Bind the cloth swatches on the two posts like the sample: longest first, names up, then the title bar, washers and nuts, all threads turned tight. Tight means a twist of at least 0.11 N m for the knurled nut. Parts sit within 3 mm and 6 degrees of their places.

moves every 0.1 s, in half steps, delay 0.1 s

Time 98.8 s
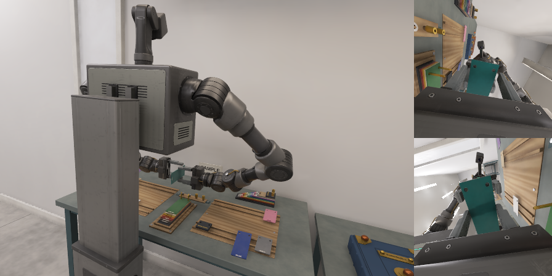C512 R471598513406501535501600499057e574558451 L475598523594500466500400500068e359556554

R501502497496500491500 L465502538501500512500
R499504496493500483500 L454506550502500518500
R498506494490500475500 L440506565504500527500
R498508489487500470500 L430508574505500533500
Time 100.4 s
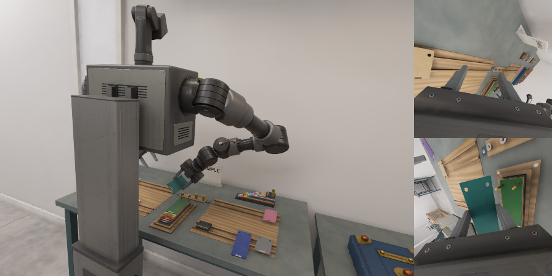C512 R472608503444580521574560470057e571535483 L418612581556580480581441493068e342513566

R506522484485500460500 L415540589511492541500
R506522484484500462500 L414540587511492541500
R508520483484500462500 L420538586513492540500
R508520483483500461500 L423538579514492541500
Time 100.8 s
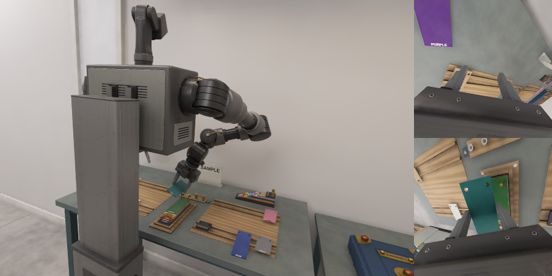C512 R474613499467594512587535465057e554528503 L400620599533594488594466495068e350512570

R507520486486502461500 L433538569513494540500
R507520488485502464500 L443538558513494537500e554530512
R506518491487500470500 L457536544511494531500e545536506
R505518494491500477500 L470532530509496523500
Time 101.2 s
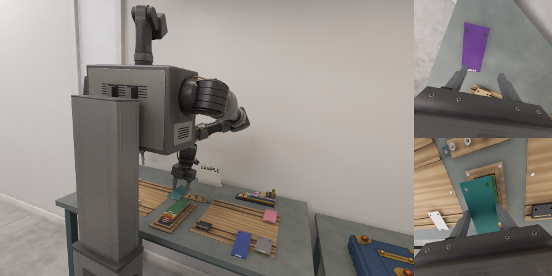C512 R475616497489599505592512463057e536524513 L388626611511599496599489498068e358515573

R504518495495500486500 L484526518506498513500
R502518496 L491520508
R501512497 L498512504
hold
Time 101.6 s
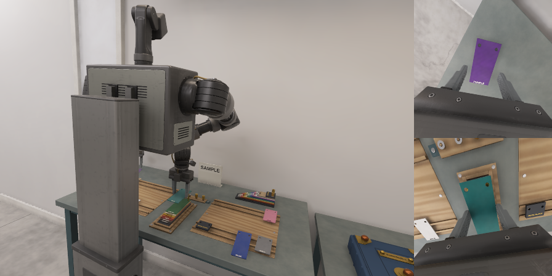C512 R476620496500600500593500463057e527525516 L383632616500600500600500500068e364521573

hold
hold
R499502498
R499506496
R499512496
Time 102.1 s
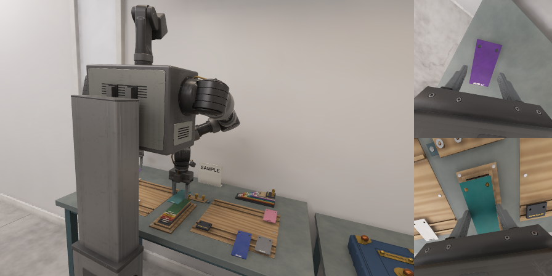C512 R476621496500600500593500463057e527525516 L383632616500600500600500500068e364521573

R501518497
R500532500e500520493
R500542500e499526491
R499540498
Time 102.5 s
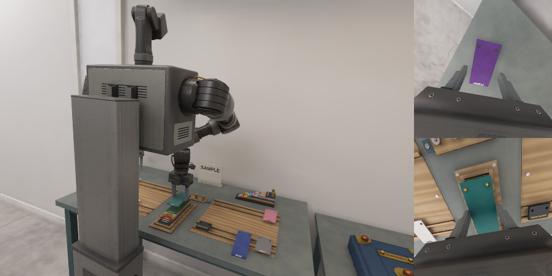C512 R476626496500600500593500463057e527529514 L383632616500600500600500500068e364521573

R500530500500500500511
R500516500
hold
hold
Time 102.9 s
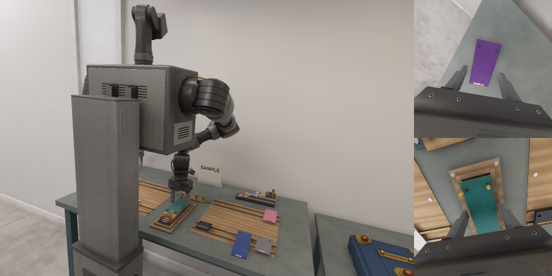C512 R476631496500600500593500463068e527533513 L383632616500600500600500500068e364521573

hold
hold
R517482496
R537466490
R564468481
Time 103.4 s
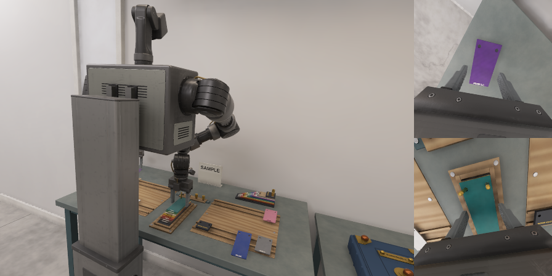C512 R477630496500600500593500463068e528532513 L383632616500600500600500500068e364521573

R586484470
R603494464498498501500e619506441
R611498461e630510421
R613502452500498500500e632514403
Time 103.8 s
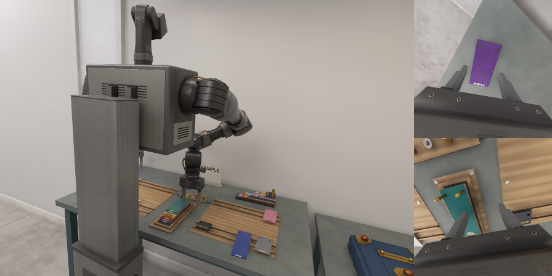C512 R495625490500600500593500463068e552529503 L383632616500600500600500500068e364521573

R609502443e626512390
R602500436500498500500
R598500431
R592500425500498500500e597498352
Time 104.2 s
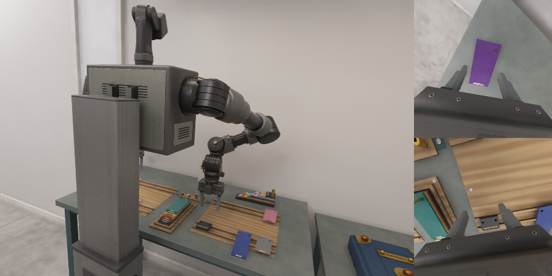C512 R517625479500600500594500465068e576530481 L383632616500600500600500500068e364521573

R589502418e588498334
R582500411
R577500407502498499500
R568500408
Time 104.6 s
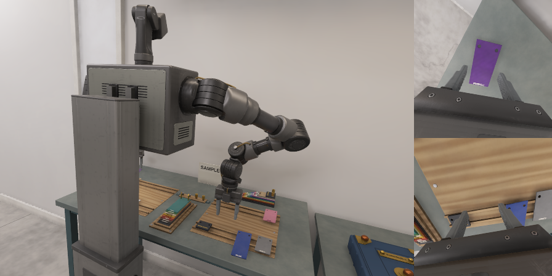C512 R534626462500600500594500465068e592528447 L383632616500600500600500500068e364521573

R560502414500498500500
R544512434
R530520455
R515516480
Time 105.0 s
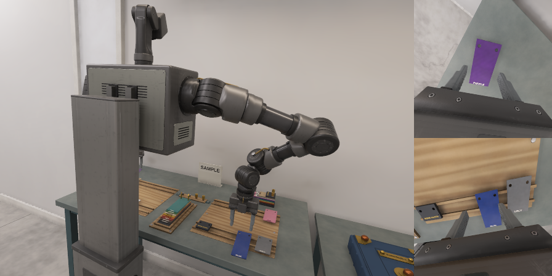C512 R545627447500600500594500466068e595523422 L383632616500600500600500500068e364521573

R508508494
hold
R498500501
hold
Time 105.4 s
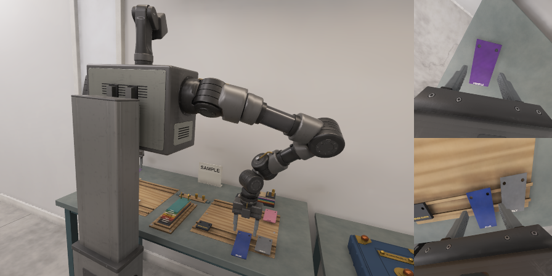C512 R547629445500600500594500466068e595523420 L383632616500600500600500500068e364521573

R496506498503500498500
R493518497511500495500
R494530499516500492500
R498536501519500492500
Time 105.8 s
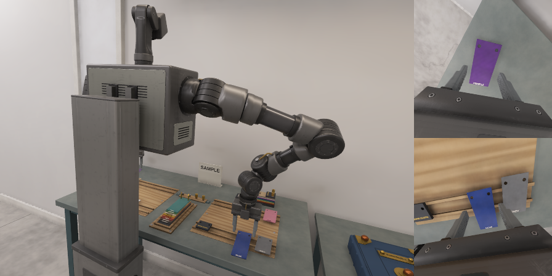C512 R546631445502600505594500466068e594525417 L383632616500600500600500500068e364521573

R501532502514500493500
R503522501509500496500
R501512502
hold
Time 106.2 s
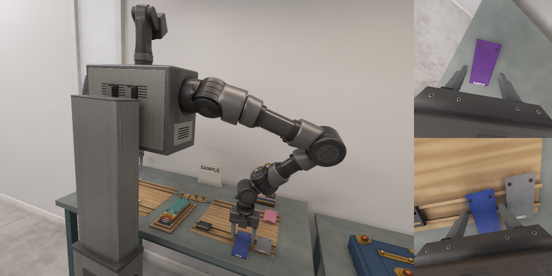C512 R546637445506599513594499466068e593529413 L383632616500600500600500500068e364521573

hold
hold
R499500498500500500479
hold
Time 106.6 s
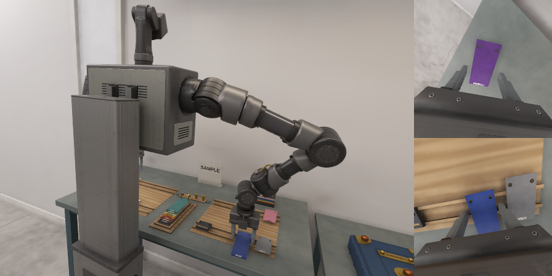C512 R546637445506599513594499466068e592529413 L383632616500600500600500500068e364521573

R500502500
hold
hold
hold
R497494499495500503500
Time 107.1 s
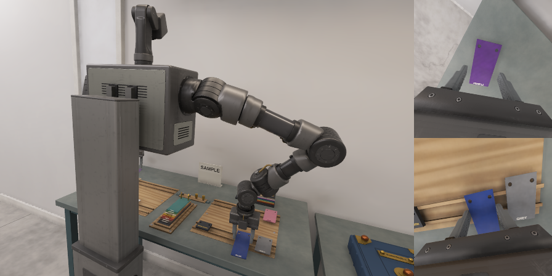C512 R546637445505599513594499466057e592529413 L383632616500600500600500500068e364521573

R497486499489500505500
R498482497483500507500e510486544
R498478497480500509500
R494466509485500506500
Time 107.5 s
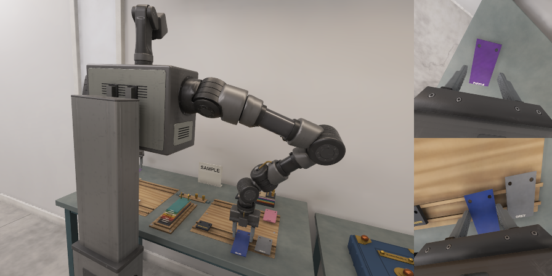C512 R545635445502600507594500467057e593527417 L383632616500600500600500500068e364521573

R487454528
R474438551
R461432570
R449446585497502499500e484498665
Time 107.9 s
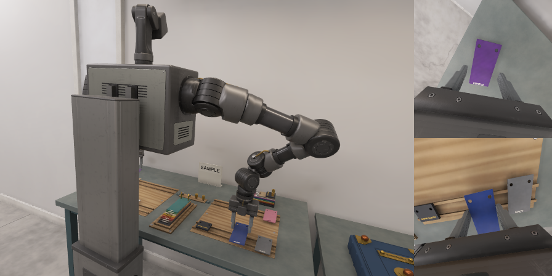C512 R543626450500600501594501466057e595525428 L383632616500600500600500500068e364521573

R438468593497502499500e463504687
R426488591e440512686
R415496584500502500500e424514673
R408498575
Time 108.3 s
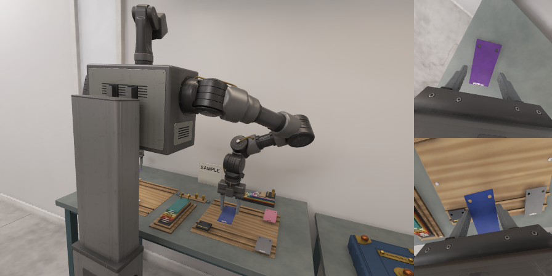C512 R529619469500600500594500466057e584526471 L383633616500600500600500500068e364521573

R404498568
R399500561500502500500
R395500555
R389500551500502500500e376498606
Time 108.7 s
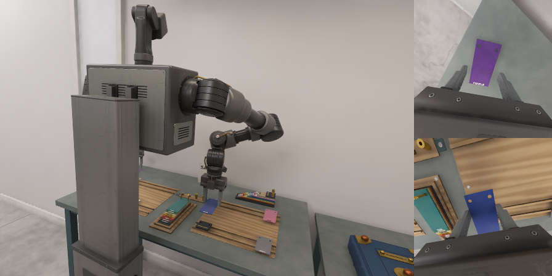C512 R509619483500600500593500464057e562529496 L383632616500600500600500500068e364521573

R390498548e372482597
R394498548500502500500e380482576
R401498543e396494554
R419500533501502502500e420500535
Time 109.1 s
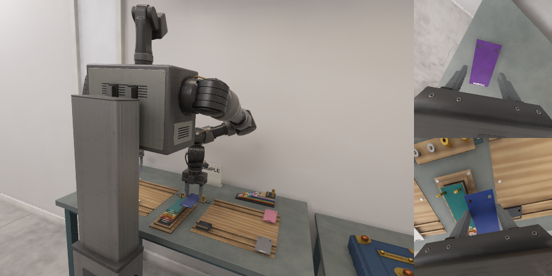C512 R490618491500600500593500463057e543526509 L383632616500600500600500500068e364521573

R442500525
R467506515
R487514506
R497512499
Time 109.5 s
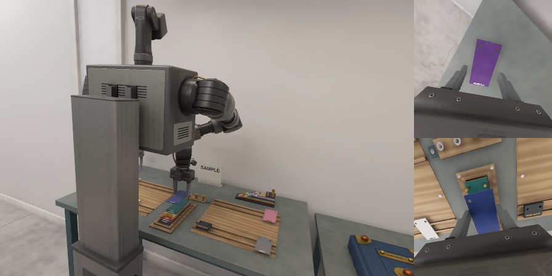C512 R476619497500600500593500463057e530528514 L383632616500600500600500500068e364521573

hold
R500500500
hold
R500500500
R503500505
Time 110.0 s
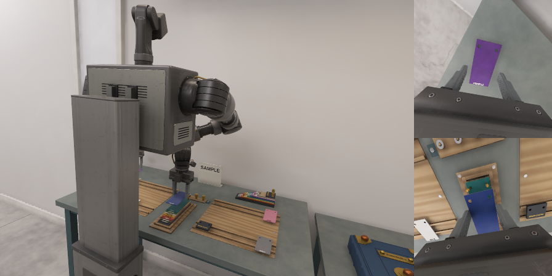C512 R476620497500600500593500463057e530528514 L383632616500600500600500500068e364521573

R508498516
R510498522500502500500
R509498523
R506502515 L499506498
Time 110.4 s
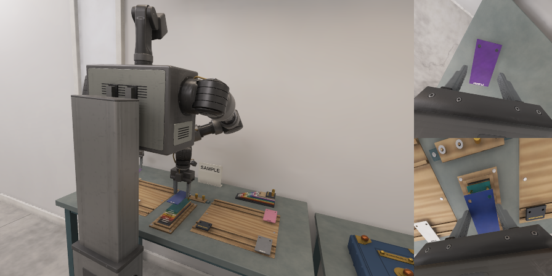C512 R478620500500600500593500462057e532527514 L383632616500600500600500500068e364521573

R503506508 L501518497
R501512502 L501528497
R500514500 L502534499
R502522499 L502532499
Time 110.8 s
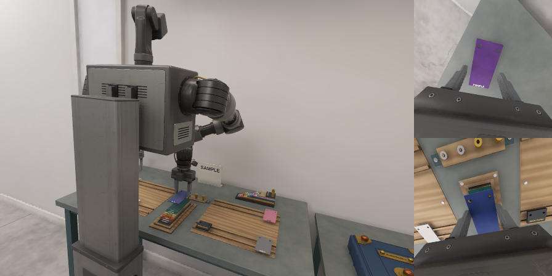C512 R478622502500600500592500462057e533528513 L383636616500600500600500500068e366525573

R502534499 L500524500
R500538500 L500512500
R499532498
R499518498
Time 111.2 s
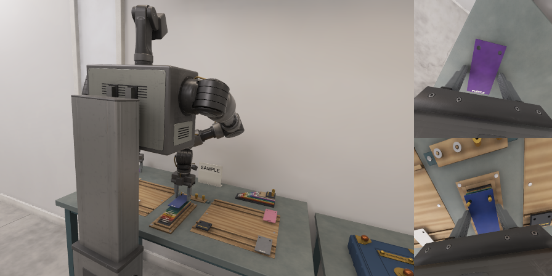C512 R478628502500600500592500462057e533533511 L383640615500600500600500500069e368528572

R500508500
hold
hold
R499500498500500500511 L500500500500500500479
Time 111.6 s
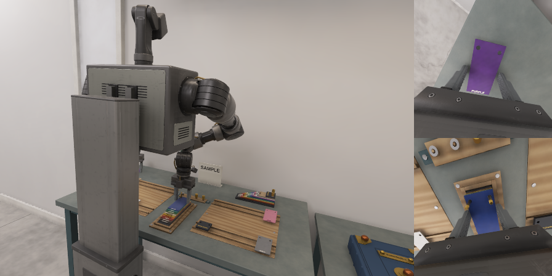C512 R478630502500600500592500462057e533534511 L383640615500600500600500500068e368528572

L500502500
hold
hold
hold
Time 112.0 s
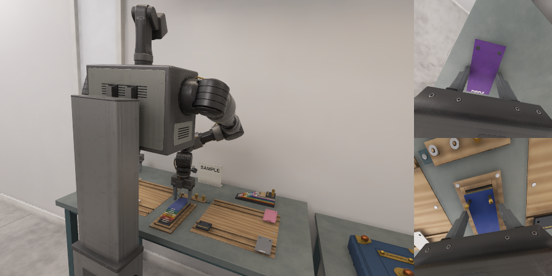C512 R478630501500600500592500462068e532534511 L383640616500600500600500500057e368528572

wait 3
R507480500 L504482495
R516458502 L509458489
R531432503 L519426478500502500500
R550422502 L527412462500504500500
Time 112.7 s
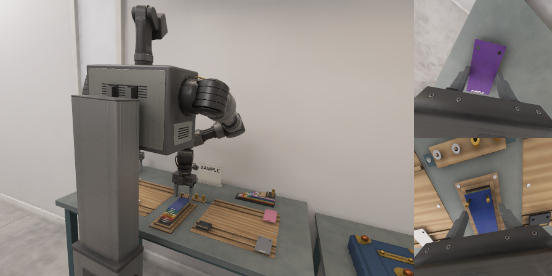C512 R481623502500600500592500462068e536529512 L385633613500600501600500499057e363521573

R575432504 L541412443500506500500
R595454505e592440469 L554428430498506501500
R608478506 L565456417498508501500
R615492509 L570480411498508501500
